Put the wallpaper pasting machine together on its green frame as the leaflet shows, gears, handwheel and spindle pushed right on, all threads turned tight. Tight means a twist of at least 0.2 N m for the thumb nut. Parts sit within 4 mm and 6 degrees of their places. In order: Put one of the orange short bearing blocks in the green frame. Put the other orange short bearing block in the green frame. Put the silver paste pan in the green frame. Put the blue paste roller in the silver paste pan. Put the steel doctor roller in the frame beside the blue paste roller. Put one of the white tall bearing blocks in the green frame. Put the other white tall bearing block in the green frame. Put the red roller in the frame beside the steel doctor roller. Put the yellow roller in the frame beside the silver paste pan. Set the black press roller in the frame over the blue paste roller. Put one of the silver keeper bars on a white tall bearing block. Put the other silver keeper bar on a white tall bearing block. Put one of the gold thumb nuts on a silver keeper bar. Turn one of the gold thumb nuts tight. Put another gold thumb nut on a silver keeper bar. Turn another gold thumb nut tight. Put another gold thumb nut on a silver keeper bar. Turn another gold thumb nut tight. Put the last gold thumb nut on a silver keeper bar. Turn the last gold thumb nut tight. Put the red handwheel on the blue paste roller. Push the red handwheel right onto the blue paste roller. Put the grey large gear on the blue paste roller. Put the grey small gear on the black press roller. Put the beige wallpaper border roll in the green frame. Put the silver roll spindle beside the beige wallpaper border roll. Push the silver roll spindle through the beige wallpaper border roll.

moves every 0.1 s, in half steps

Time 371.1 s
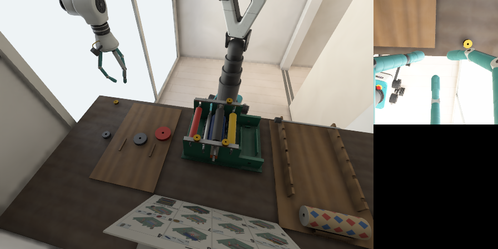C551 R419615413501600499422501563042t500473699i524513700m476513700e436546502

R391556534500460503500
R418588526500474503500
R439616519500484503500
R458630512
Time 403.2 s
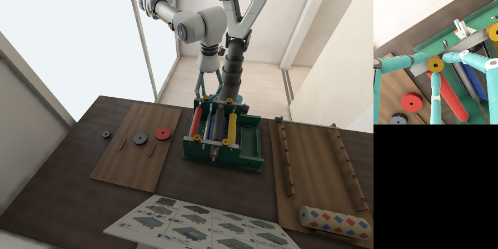C551 R517622385500600500528500404027t500480700i516509700m482510700e464548457

R504498501499546502500t500502499i499499499m501499499
R502498501499580502500t500506498i493496498m507496498
R502498501499610502500t500511496i486493495m513492495
R502498501500630500500t500512497i484492495m515491495
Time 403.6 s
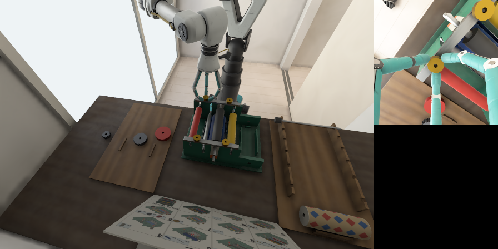C551 R517623385499600500484500401021t500483699i515507699m486509699e464548457

R502498501500640500500t500511497i484492494m513491495
R502498501500642500500t500511497m513491495
R502498501500644500500t500512496i483492493m514490494
R502498501499644502500t500514495i480491492m516489493e500494500
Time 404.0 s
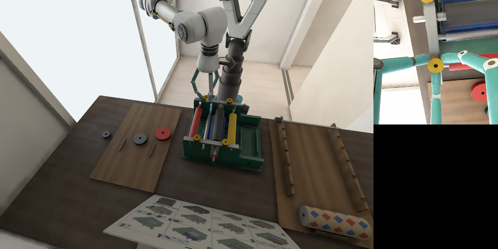C551 R517623385500600500418500442020t500484699i515507699m486509699e464548457

R502498501499644502500m517488493
R502498501499644502500t500515495i479490492m518488493
R502498501498644499500
R502498501498644499500m519488492
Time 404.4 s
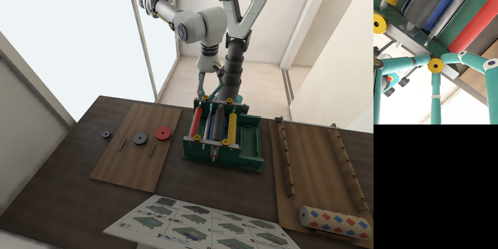C551 R517623385500600500402500519020t500484699i514507699m486509699e464547457

R503498503500644500500e500488503
R503498503500642500500
R504498501499642502500
R503498503499644502500
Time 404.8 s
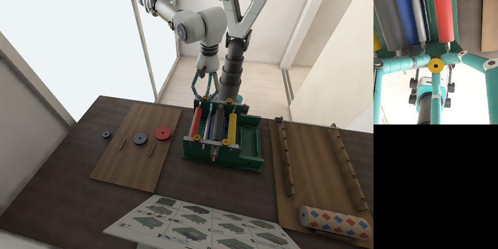C551 R517623385500600500445500583020t500484699i514507699m486509699e464545457

R503498503500644500500
R503498500500644500500
R503498500500644500500
R504498501500644500500
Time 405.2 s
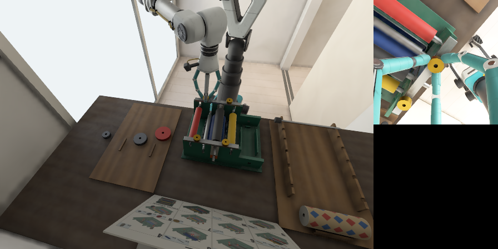C551 R517623385500600500522500598020t500484698i514507699m486509699e465544457

R504498501500644500500
R504498501499644502500i478490491m518487492
R503498500499644502500e503488500
R504498501499644502500
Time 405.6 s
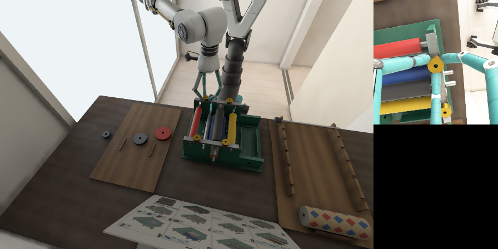C551 R517623385499600500585501552020t500484698i514508699m486509699e465542457

R503498500500644500500
R503498500498644499500
R503498500498642499500
R503498500500642500500
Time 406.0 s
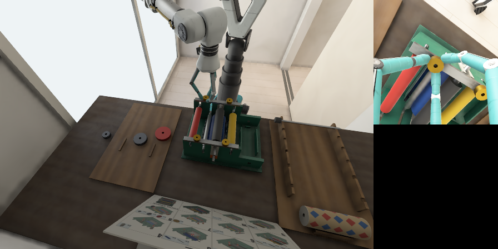C551 R517623385500600500597500475020t500484699i514508699m486508699e465540457

R503498500500636500500e504488498
R503498500500600500500
hold
R503496500500522500500
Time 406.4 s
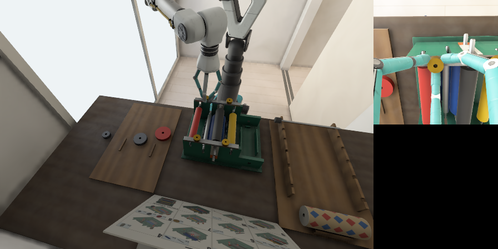C551 R517623385500600500572500430020t500484699i514508699m486508699e466538457

hold
hold
hold
R503498500499498502500t500508498i489494496m510494497
R503498500499492502500t500499500i499500500m500500501
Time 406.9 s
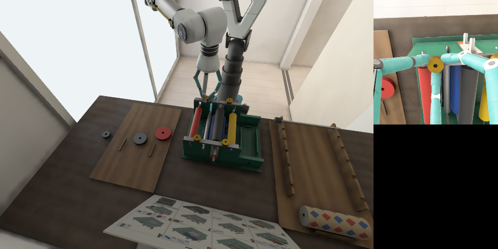C551 R517623385500600500571500429021t500483699i514508699m485508699e466538457

R503498500500474500500i501501500m499500500
R502498501500450500500t500499500i501501500m499501500
R502498501500412500500t500499499i501501499m498501499
R503498503500380500500t500498500i502501500m498502500
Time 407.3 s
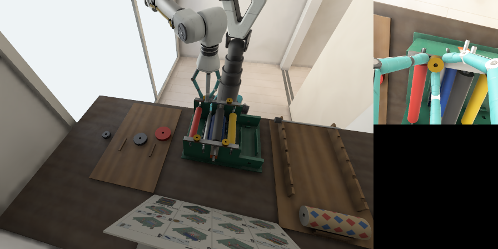C551 R517623385500600500589500455026t500481698i516510699m483509699e466539457

R503498503500356500500t500496500i503501500m497502500
R502500501502348501500t500498500
R502498501502344501500t500498500i503502500m498501500
R503498500500342500500e498512499
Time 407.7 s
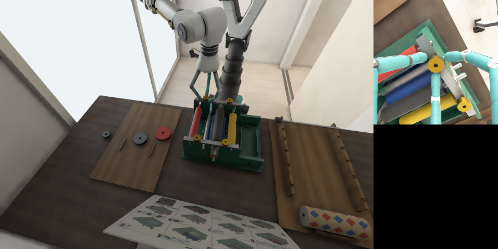C551 R517623385500600500593500537033t500478699i520511699m481511699e465542457

R504498501500342500500
R502498501500342500500t500499501
R502498501500342500500m499501501
R502498501500342500500
